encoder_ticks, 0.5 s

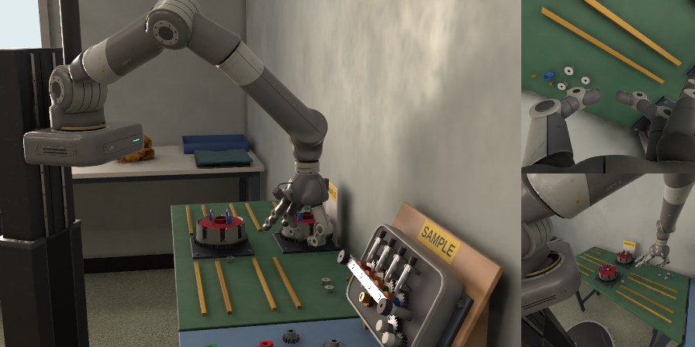R joints 22 61 38 91 -62 54 -122, 656 45 98, 0 0 -100, -80 59 1, 22, tips 0 -24 158, 30 125 157, 0 22 160, -30 125 157. Torso joints 930. Base. Camera 1012 -1365 594, -31 93 -22, 95 32 -1
2302,2738,2480,3078,1346,2662,660,22,0,-24,158,30,125,157,0,22,160,-30,125,157,930,0,0,2048

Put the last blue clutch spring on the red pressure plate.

2279,2881,2458,2779,1354,2780,511,22,0,-24,158,30,124,157,0,22,160,-30,125,157,929,0,0,2048
